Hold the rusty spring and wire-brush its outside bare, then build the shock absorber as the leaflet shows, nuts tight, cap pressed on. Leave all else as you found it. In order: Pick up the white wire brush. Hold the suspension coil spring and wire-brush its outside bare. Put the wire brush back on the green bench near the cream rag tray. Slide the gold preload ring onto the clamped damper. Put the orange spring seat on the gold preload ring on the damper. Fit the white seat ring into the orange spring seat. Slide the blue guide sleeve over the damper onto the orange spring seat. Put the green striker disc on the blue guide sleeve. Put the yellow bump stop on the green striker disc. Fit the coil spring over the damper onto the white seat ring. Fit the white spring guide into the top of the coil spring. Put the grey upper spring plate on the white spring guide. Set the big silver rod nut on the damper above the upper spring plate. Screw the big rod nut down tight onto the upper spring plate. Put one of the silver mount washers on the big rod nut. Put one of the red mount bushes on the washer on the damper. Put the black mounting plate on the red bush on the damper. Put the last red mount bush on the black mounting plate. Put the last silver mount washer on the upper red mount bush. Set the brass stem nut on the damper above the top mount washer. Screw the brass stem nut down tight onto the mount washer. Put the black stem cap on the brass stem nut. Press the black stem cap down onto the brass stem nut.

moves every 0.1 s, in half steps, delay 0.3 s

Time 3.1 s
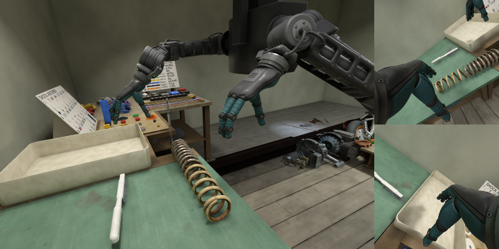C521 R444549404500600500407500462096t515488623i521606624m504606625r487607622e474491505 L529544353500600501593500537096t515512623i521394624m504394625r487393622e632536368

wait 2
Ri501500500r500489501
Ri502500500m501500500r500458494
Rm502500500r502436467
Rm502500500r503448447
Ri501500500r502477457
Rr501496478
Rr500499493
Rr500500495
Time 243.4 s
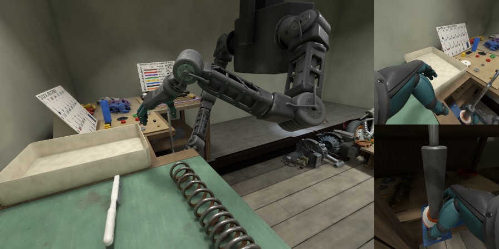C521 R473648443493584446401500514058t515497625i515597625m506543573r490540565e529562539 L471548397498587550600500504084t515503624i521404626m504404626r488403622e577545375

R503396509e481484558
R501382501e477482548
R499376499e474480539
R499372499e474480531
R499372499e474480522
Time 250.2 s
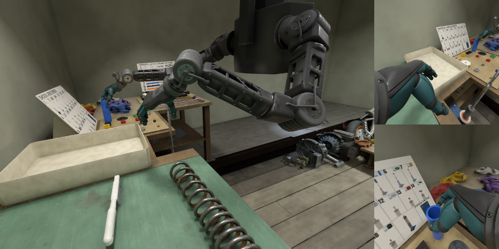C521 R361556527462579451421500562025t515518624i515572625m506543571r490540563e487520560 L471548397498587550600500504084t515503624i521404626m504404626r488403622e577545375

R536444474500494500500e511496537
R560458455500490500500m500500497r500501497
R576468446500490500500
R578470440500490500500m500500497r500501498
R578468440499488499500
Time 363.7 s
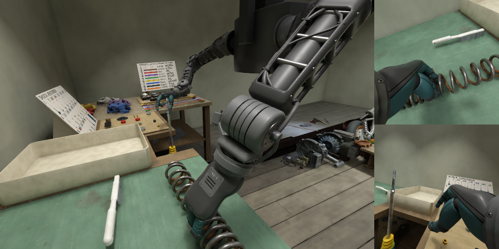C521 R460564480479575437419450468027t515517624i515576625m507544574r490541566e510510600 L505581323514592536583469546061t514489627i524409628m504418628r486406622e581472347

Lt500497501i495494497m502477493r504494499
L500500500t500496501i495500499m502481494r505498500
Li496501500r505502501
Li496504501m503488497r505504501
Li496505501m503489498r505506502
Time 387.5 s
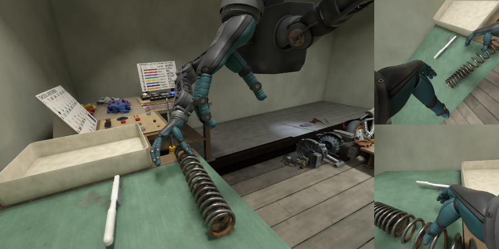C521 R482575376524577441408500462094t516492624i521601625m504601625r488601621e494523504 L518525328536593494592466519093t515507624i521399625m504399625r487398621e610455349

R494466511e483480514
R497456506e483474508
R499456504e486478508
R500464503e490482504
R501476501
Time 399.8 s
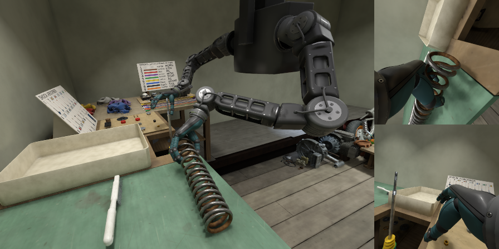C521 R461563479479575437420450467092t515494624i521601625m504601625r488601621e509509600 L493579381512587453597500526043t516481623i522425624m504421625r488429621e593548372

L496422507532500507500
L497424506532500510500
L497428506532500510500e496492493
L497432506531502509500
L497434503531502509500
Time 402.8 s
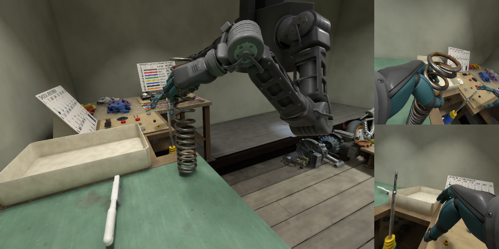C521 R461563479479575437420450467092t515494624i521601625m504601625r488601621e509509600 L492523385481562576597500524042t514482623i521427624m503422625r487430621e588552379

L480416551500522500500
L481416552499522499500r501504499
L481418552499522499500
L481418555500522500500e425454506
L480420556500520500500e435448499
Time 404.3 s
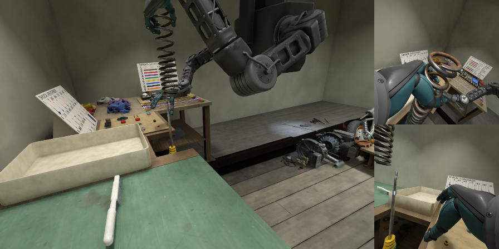C521 R461563479479575437420450467092t515494624i521601625m504601625r488601621e509509600 L479470434527559576595497468042t515482623i521427624m504422625r487430620e540513381

L493492515499502501500e501490496
Le503494494
hold
L497494497
hold
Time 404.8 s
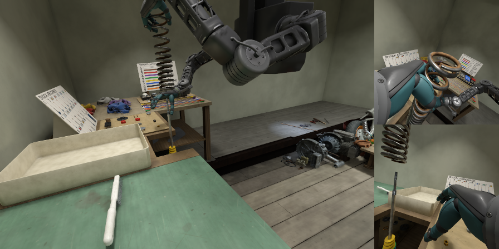C521 R461563479479575437420450467092t515494624i521601625m504601625r488601621e509509600 L475468446533559574592497461042t515482623i521427624m504422625r487430620e538508382

L499504499
L497516500499500504500
L497528500
L499536501499500504500
L497546500499500504500
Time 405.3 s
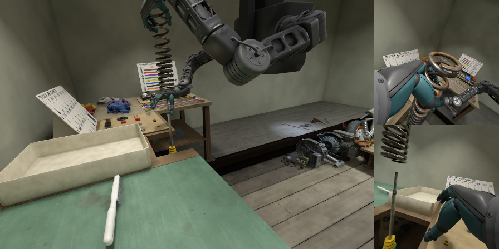C521 R461563479479575437420450467092t515494624i521601625m504601625r488601621e509509600 L475470446533559574592497461042t515482623i521427624m504422625r487430620e539510382

L499550499
L497556497
L497564497
L497578497
L499588499
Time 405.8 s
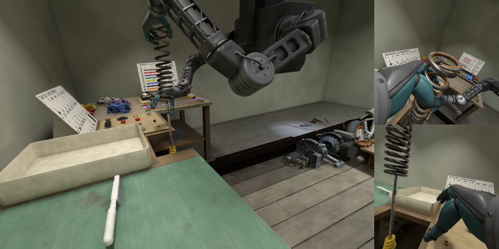C521 R461563479479575437420450467092t515494624i521601625m504601625r488601621e509509600 L475483447531560574592499461042t515482623i521427624m504422625r487430620e544520381

L497594497
L497594497
L497596497
L497594497
L499586496
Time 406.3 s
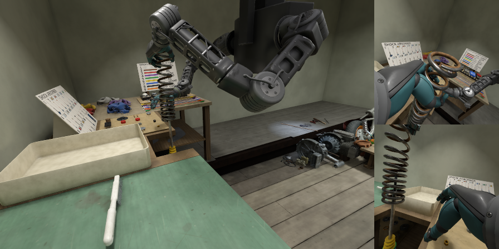C521 R461563479479575437420450467092t515494624i521601625m504601625r488601621e509509600 L475507447532559574592499461042t515482623i521427624m504422625r487430620e553534382

L497574497
L497552497
L499528499
L499508499
hold
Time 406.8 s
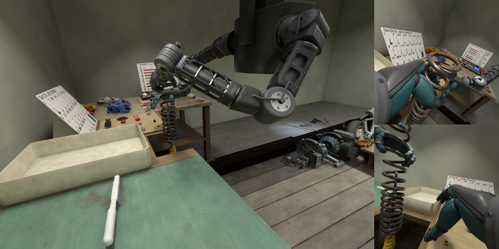C521 R461563479479575437420450467092t515494624i521601625m504601625r488601621e509509600 L475532447532559574592499461042t515482623i521427624m504422625r487430620e562543384

hold
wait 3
L497492500
hold
hold
L497492497
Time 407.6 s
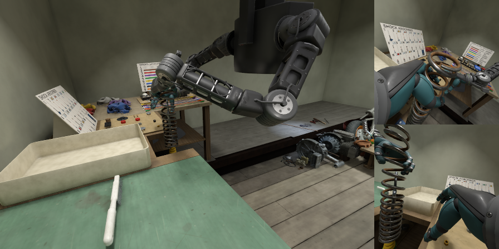C521 R461563479479575437420450467092t515494624i521601625m504601625r488601621e509509600 L475535447532559574592499461042t515482623i521427624m504422625r487430620e563543384

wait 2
L499500501
L501506504
L501516504
L499520501
L499526499
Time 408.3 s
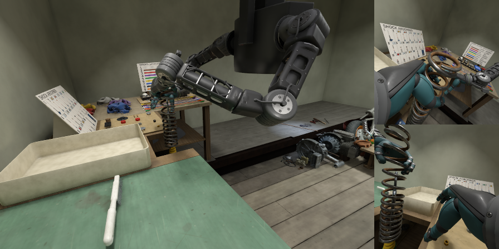C521 R461563479479575437420450467092t515494624i521601625m504601625r488601621e509509600 L475536447532560574592499461042t515482623i521427624m504422625r487430620e563544384

L497530497
L497532497
L497530497
L497524497
L499518499497502500500
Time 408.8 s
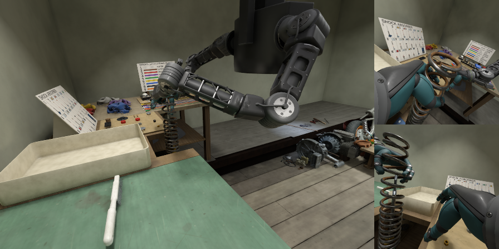C521 R461563479479575437420450467092t515494624i521601625m504601625r488601621e509509600 L476544448532559574592499461042t515482623i521427624m504422625r487430620e566547386

L499508499499512501500
L497504497499524501500
L497502494497530500500
L497504494497532500500
L500504494497532500500
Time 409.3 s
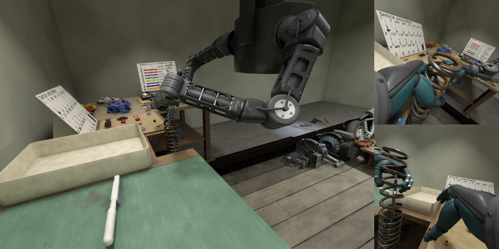C521 R461563479479575437420450467092t515494624i521601625m504601625r488601621e509509600 L476550448536559572590500456042t516482623i521427624m504423625r487431620e564546387

L499494499499528501500
L496494499499508501500
L496496499499488501500
L499498499499474501500
L497498500499468501500
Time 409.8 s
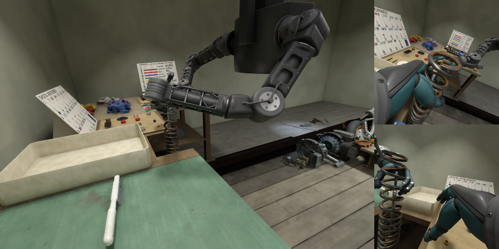C521 R461563479479575437420450467092t515494624i521601625m504601625r488601621e509509600 L477552447554560560575499434042t516482623i521427624m504423625r487431620e555541390

L497496500499466501500
L496496499500464503500
L496496499500466503500t507461488m502516494
L497496500499472501500
L497494500499484501500
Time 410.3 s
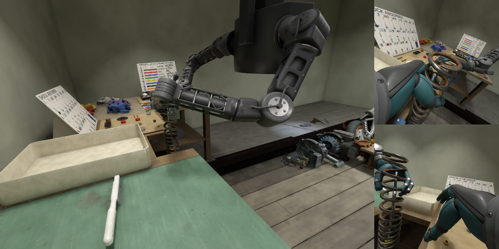C521 R461563479479575437420450467092t515494624i521601625m504601625r488601621e509509600 L476553448537560571589499455042t516482623i521427624m504423625r487431620e567548387

hold
hold
hold
hold
hold
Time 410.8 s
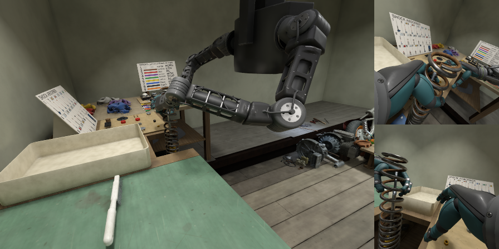C521 R461563479479575437420450467092t515494624i521601625m504601625r488601621e509509600 L475554448524560577596499471042t515482623i521427624m504422625r487431620e572550386

L496494499
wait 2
L499494499
hold
L497494497
hold
L497500497
L497510497
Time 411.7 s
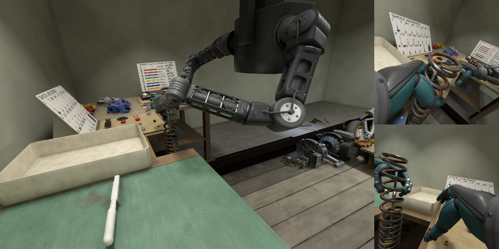C521 R461563479479575437420450467092t515494624i521601625m504601625r488601621e509509600 L475554449524560577596499471042t515482623i521427624m504422625r487431620e572550387

L497524497
L497536497
L497546497
L497550497
L496556499
L496562499
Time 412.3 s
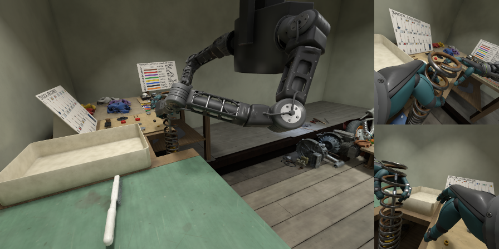C521 R461563479479575437420450467092t515494624i521601625m504601625r488601621e509509600 L475562448524560577596499471042t515482623i521427624m504422625r487431620e573552388

L497562497
L497556497
L497544497
L497528497
L496518496
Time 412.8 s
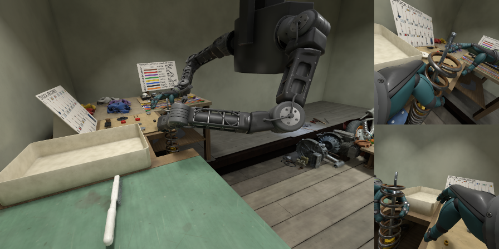C521 R461563479479575437420450467092t515494624i521601625m504601625r488601621e509509600 L475579448524559577596499471042t515482623i521427624m504422625r487431620e575555392

L497514497
L497508497
hold
hold
hold
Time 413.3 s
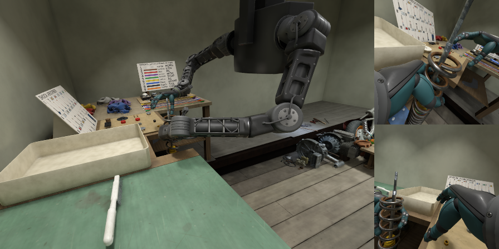C521 R461563479479575437420450467092t515494624i521601625m504601625r488601621e509509600 L475587448524559577596500471042t516482623i522427624m504422625r487431620e575556394

hold
Rt500499500m500493500r500498500
Rt500497500i498502500m500476494r500479499
Rt500496499i496504499m501453475r501450483
Rt500495499i495504499m502452455r502444457
Rm502470461r502463449
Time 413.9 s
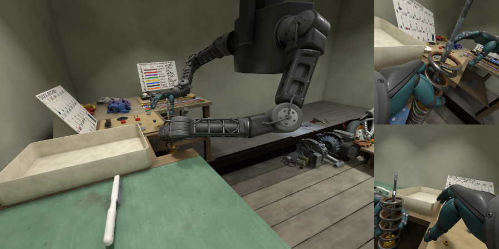C521 R461563479479575437420450467091t515493624i521601625m504599625r488601621e509509600 L475587448524560577596500471042t516482623i522427624m505423625r487431620e575556394

Rr502488462
Rm500498493r501499484
Rm500499494r500500495
R497500500t500505501i500496501 L500504500500500500500t504470492i498518496m501512495
R486502500500502497500 Lt501490499i499506499m500504499r500501500
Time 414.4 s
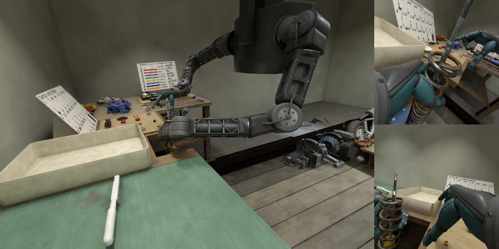C521 R461563479479575437420450467072t515488623i515605624m506544579r490540569e509509600 L475587448524560577596500471042t517482623i522427624m505423625r487431620e575556394

R469504500500504492500t500506501i500494501 L500504500t500501500i500499500m500499500r500499500
R441508499500508483500t500507502i500493502 Lt500503500i500497500m500497500r500496500
R412512499499510476500t500502500i500498500 Lt499504500i500495500m500495500r500494500
R393516499499512470500 Lt498516500i499482500m500482500r500479501
R384520499500514466500e445480453 L499500499t498525500i499472500m500480501r500480501
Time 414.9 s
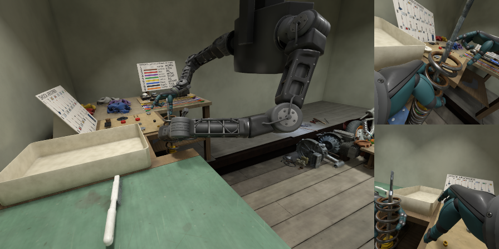C521 R456564479481576438417454469063t515493624i515600625m506543574r490540566e507509598 L475587448523559577596500471046t517485624i522426624m504422625r487430620e575556394

R381520499502514465500 L497492491t498520500i499479500m500485500r500482500
R381518502500514466500 L493482482t499507500i499492500r500488500
R395516499500514469500 L489474469t500498500i500502500r500492500
R409512499502512473500 L489470460
R431508501500510480500e454438430 L488462453i500501500
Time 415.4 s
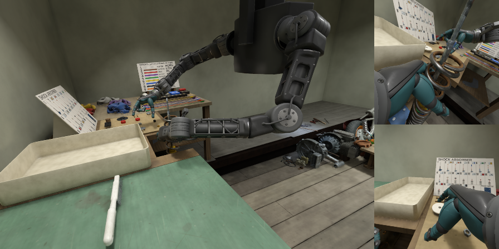C521 R427570478497579439404481479061t515495624i515599625m506543574r490540566e493504585 L474587447524560577596500471095t515509624i521398625m504401625r487407621e575556393

R452504502500508489500e469450446 L486452446499498499500
R475504503501504493500e483470466 L487436440492494500500
R492504500e493488484 L492422441483488503500
R500502500e500500500 L495410441476482504500
Re501502501 L495404441473478504500e511464442
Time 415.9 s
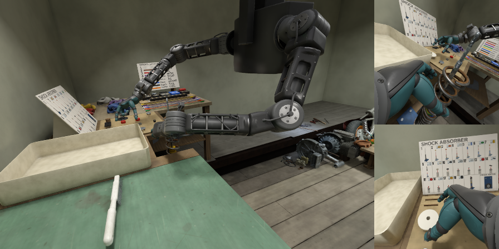C521 R408572478507579439401499487061t515495624i515599625m506543574r490540566e482491569 L470576435523561576596499472090t515506624i521401625m504400625r487401621e572551386

L495400441473478504500
L494400439474478505500
R500502500 L496410445476480504500
L498418452477482503500
L496438465483488503500
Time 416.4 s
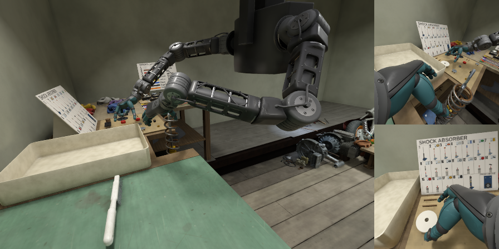C521 R408572478508579439401500487061t515495624i515599625m506543574r490540566e482490568 L468552418508577563600498490091t515506624i521401625m504400625r487401621e574541372

L497460477490492501500
L499480490496496501500
hold
hold
hold
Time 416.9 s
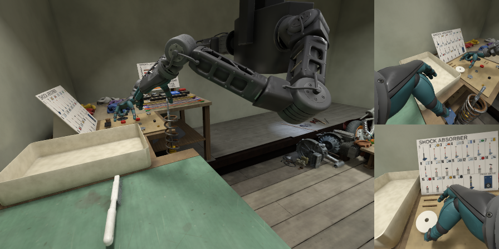C521 R408572478508579439401500487061t515495624i515599625m506543574r490540566e482490568 L467535407498586550600500503091t515506624i521401625m504400625r487401621e572534366

hold
L501502499
L503502500
hold
L500500500
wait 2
